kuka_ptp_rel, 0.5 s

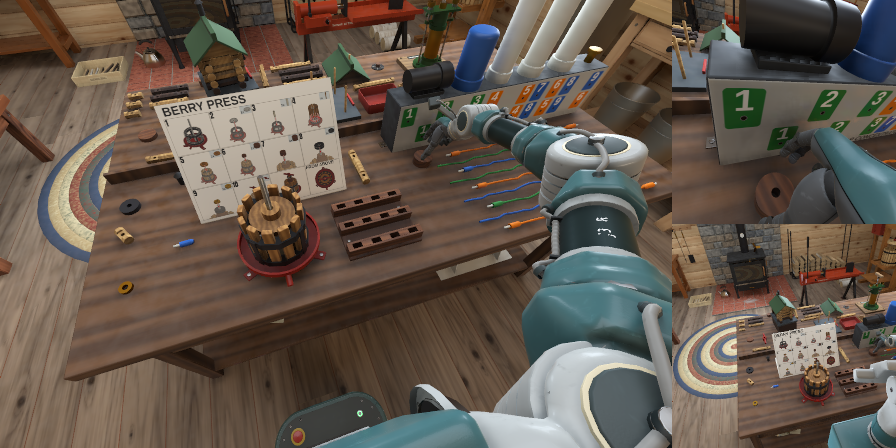R joints 76 52 -102 42 103 -26 32, 705 -493 65, 21 30 -93, 81 -59 0, 74, tips 15 2 125, 24 91 126, 6 91 125, -10 40 66, -21 39 60. Torso joints 719. Base. Camera 124 -27 630, 55 -17 -82, -29 -96 0

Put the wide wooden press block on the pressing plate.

PTP_REL {A1 -1.33, A2 -1.27, A3 1.48, A4 -3.05, A5 1.70, A6 -0.43, A7 -2.49}
GRIP(74.3)
